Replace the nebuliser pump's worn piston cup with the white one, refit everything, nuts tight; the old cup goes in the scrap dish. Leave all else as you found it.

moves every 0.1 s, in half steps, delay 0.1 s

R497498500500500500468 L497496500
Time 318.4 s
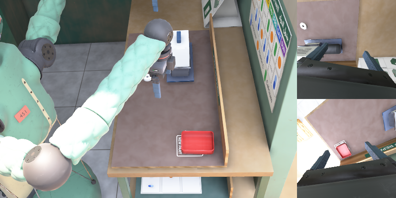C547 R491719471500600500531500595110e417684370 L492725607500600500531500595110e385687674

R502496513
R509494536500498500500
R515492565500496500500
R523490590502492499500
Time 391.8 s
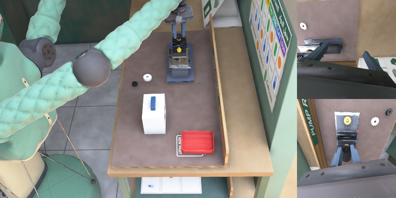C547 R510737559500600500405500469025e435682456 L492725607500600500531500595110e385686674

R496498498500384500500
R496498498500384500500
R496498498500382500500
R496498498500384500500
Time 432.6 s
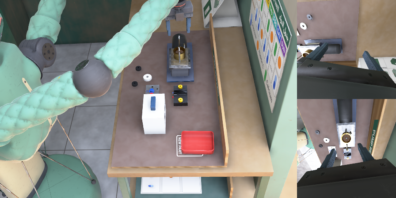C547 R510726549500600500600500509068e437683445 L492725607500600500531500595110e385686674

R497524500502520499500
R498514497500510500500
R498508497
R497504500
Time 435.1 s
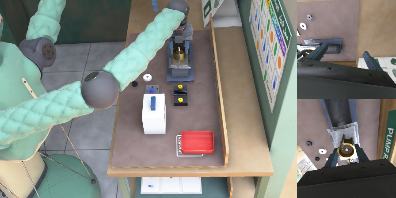C547 R510752550500600500600500495051e441693442 L492725607500600500531500595110e385686674

R498496497500500500490
R497496500499500498490
R497496500499500498490
R497496500500500500500
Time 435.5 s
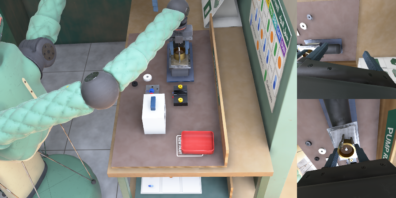C547 R510752550500600500600500495051e441693442 L492725607500600500531500595110e385686674

hold
hold
hold
hold
R496472498
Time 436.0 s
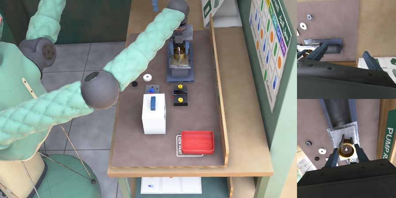C547 R510752550500600500600500495051e441693442 L492725607500600500531500595110e385686674

R496444498
R496414498
R496398498
R498396497
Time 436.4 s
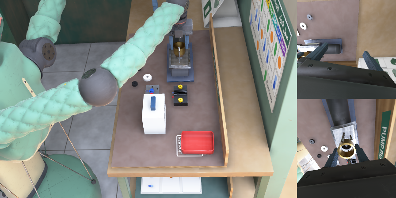C547 R510742550500600500600500495051e439689443 L492725607500600500531500595110e385686674

R499410488
R500442463
R505470432
R507506407e503506436
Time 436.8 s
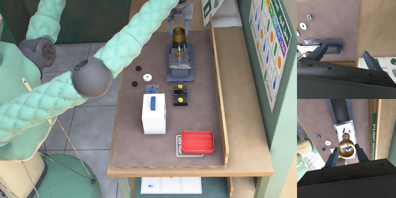C547 R510724547500600500600500495051e436681443 L492725607500600500531500595110e385686674

R507526397
R507540394
R506548402
R507552404
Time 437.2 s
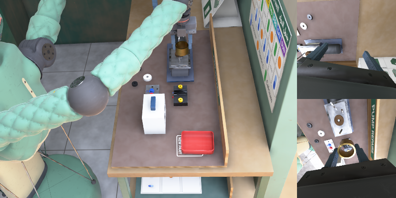C547 R512729527500600500600500495051e436682424 L492725607500600500531500595110e385686674

R506558402
R505560405
R505564408e500536438
R506568412
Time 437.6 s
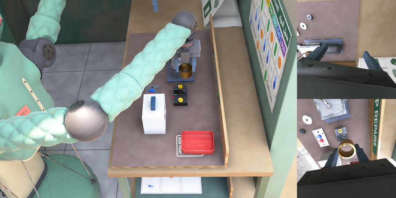C547 R514742507500600500600500495051e435688406 L492725607500600500531500595110e385687674

R506570417
R505578422
R504578430
R503570449
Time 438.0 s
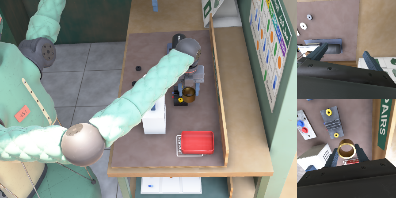C547 R515758489500600500600500495051e433696392 L492725607500600500531500595110e385687674

R499556468
R497540485
R498526494e509516509
R499514498
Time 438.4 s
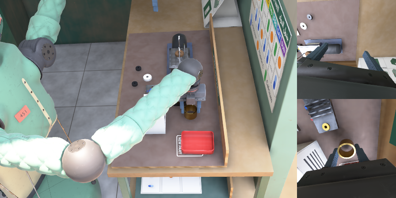C547 R516771482500600500600500495051e433703386 L492725607500600500531500595110e385687674

R497510500
hold
R498500497500500500517
hold
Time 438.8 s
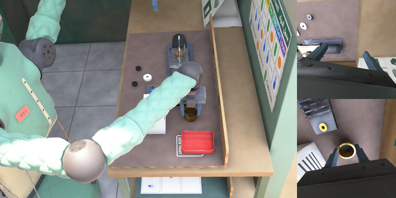C547 R516774482500600500600500495051e433703386 L492725607500600500531500595110e385687674

hold
hold
hold
R497496500
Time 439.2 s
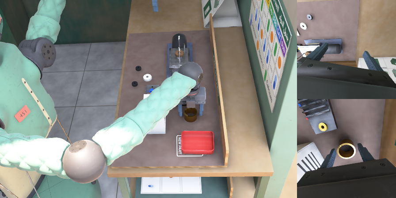C547 R516774481500600500600500495068e433703386 L492725607500600500531500595110e385687674

hold
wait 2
R497474500
R497448502
R495424521
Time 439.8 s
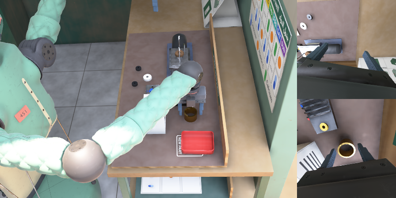C547 R516771482500600500600500495068e433703386 L492725607500600500531500595110e385687674

R493414542500500500487
R492416565
R490424579
R488432590
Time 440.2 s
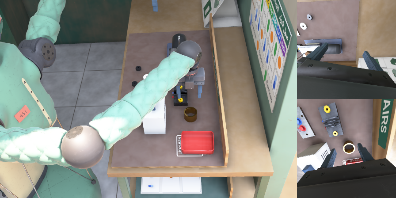C547 R515755492500600500600500495056e433695392 L491725607500600500531500595110e385687674

R488438590e516476587
R488442593e514476591
R487446595
R487450598
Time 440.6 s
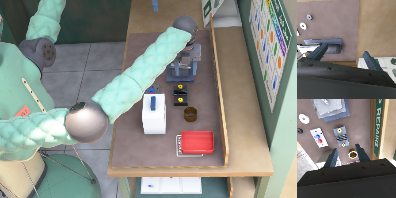C547 R513743511500600500600500495055e436688408 L492725607500600500531500595110e385687674

R486454601
R488458603
R488462603
R487468591
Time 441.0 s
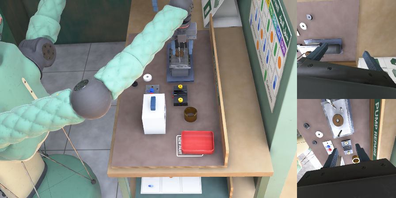C547 R511734532499600500600501495055e437685426 L492725607500600500531500595110e385686674

R488478575
R493488555
R494496536
R495500521
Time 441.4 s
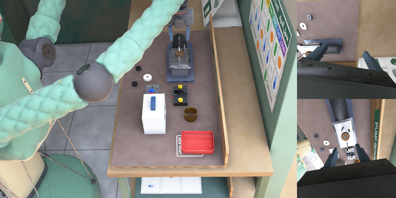C547 R510731547500600499600500495055e438684442 L492725607500600500531500595110e385686674

R495506514
R496506505
R496506501
R496504498
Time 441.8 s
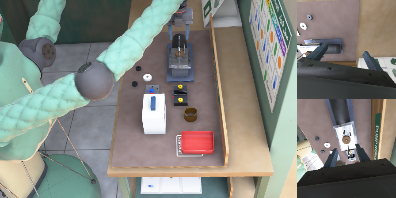C547 R510732550500600500600500495055e438685445 L492725607500600500531500595110e385686674

R498504497
hold
hold
R497496500
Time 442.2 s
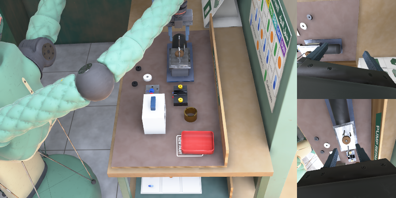C547 R510733550500600500600500495055e438686445 L492725607500600500531500595110e385686674

hold
hold
hold
R496514498
R496534498
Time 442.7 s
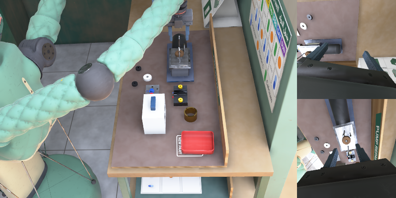C547 R510733550500600500600500495055e438686445 L492725607500600500531500595110e385686674

R496558498e511532509
R499568498
R497562500
R497548500
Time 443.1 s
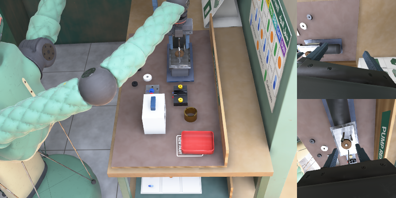C547 R510746550500600500600500495055e440689443 L492725607500600500531500595110e385686674

R496532498
R496520498
R496508498
R497502500
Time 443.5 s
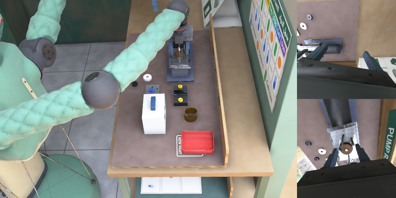C547 R510753550500600500600500495055e441693442 L492725607500600500531500595110e385686674

hold
R497496500502500499495
hold
R496496498500500500495
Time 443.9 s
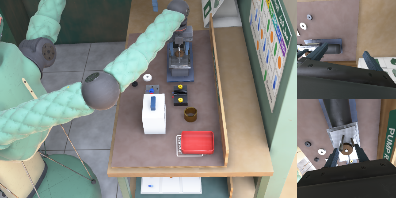C547 R510753550500600500600500495050e441693442 L492725607500600500531500595110e385686674

R496496498500500500495
R497496500500500500495
R499496498500500500495
R497498500500500500495
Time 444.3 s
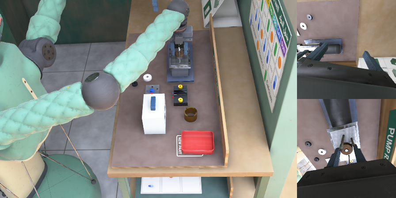C547 R510753550500600500600500495040e441693442 L492725607500600500531500595110e385686674

R496498498500500500495
hold
R499498498500500500495
R499498498500500500495
R497498500500500500504
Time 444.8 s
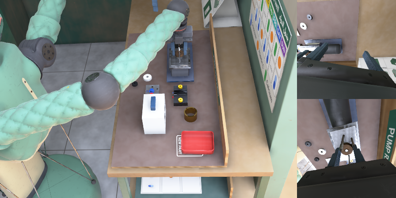C547 R510753550500600500600500495038e441694442 L492725607500600500531500595110e385686674

R496498498
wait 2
R497472500
R497444500
R496414498
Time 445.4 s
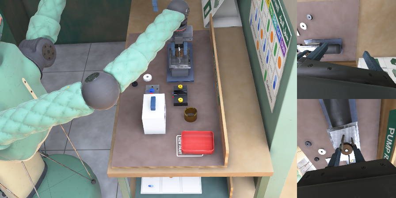C547 R510752550500600500600500495038e441693442 L492725607500600500531500595110e385686674

R495404496
R497416492
R498442484
R503472453
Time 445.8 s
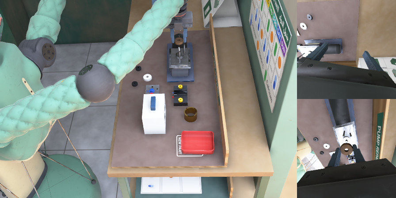C547 R509734550500600500600500495038e438686444 L491725607500600500531500595110e385686674

R507492424
R508506398e500504428
R506514389
R507518387
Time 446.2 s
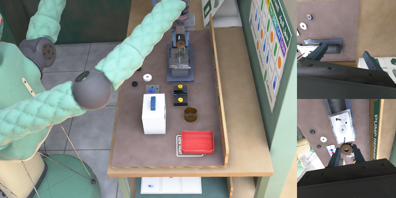C547 R511732536500600500600500495038e437684432 L492725607500600500531500595110e385686674

R507522387
R509524385
R507526387
R507528384
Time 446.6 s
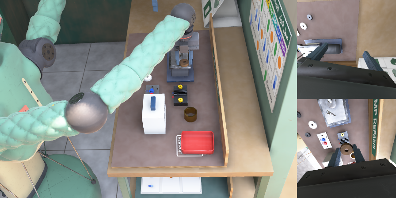C547 R513737513500600500600500495038e435686412 L492725607500600500531500595110e385687674

R507530387e487522428
R507530387
R506530389
R506534392
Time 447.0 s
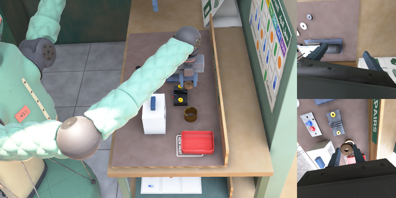C547 R515744489500600500600500495038e431689393 L492725607500600500531500595110e385687674

R508538388
R509540393
R507542394e482532444
R504544403
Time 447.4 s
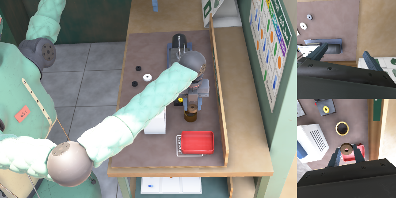C547 R517752466500600500600500495038e426695377 L492725607500600500531500595110e385687674

R504544416
R504540440
R503532466
R499524486
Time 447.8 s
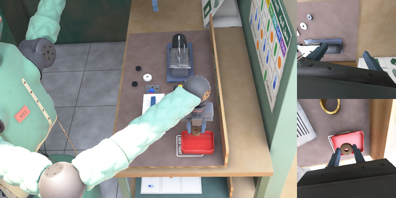C547 R518762449500600500600500495038e422701366 L492725607500600500531500595110e385687674

R496516495
hold
hold
R497496500
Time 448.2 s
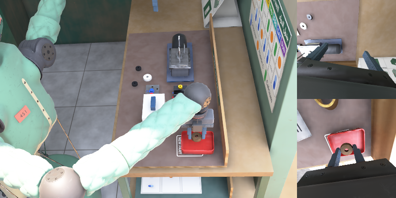C547 R519766447500600500600500495038e422703365 L492725607500600500531500595110e385687674

hold
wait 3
R498496501
hold
hold
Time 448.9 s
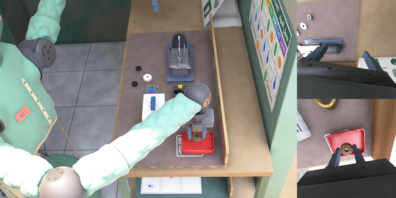C547 R519766447500600500600500495038e422703365 L492725607500600500531500595110e385687674

hold
R499514498
R500532500
R500540503
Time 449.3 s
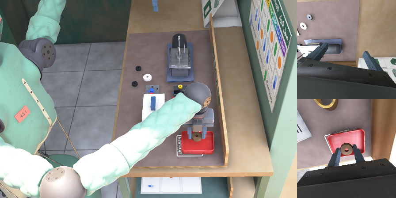C547 R519767447500600500600500495038e422703365 L492725607500600500531500595110e385687674

R498532501
R497524500
R496516498e509510509
R496512498
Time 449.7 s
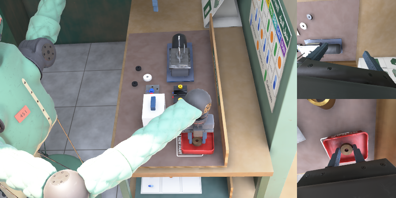C547 R519775448500600500600500495038e423707365 L492725607500600500531500595110e385687674

R499508498
R499504498
R499498498500500497512
hold
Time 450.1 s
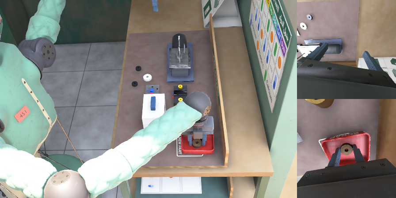C547 R519777448500600500600500495038e423707365 L492725607500600500531500595110e385687674

R496498498500500500500
R497498500
hold
hold
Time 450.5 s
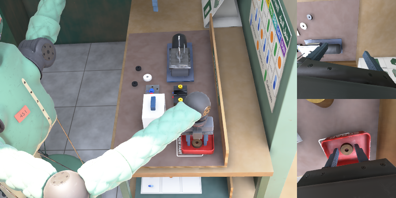C547 R519777448500600500600500495050e423708365 L492725607500600500531500595110e385687674

hold
R496472498
R497444500
R493414507
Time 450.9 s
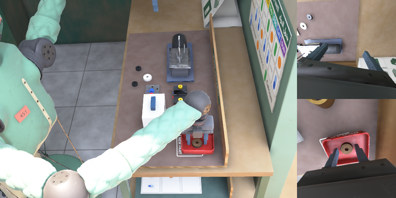C547 R519774448500600500600500495050e423707365 L492725607500600500531500595110e385687674

R487400519
R476400542
R467414563500500500505e508454541
R456436583
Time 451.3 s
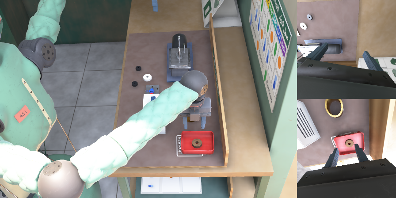C547 R516755454500600500600500495050e422698367 L491725607500600500531500595110e385687674

R451458592
R447476597
R446488600
R446498603
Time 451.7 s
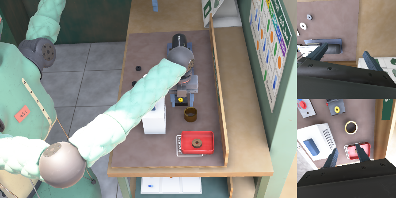C547 R506747474500600500600500495055e423691376 L492725607500600500531500595110e385687674

R446506603
R446512603e528494566
R446516600
R446520600
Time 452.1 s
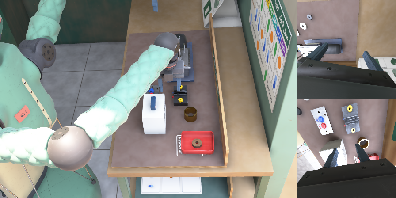C547 R496749495500600500600500495055e427688386 L492725607500600500531500595110e385687674

R450524598
R446530600
R447532597
R449534596
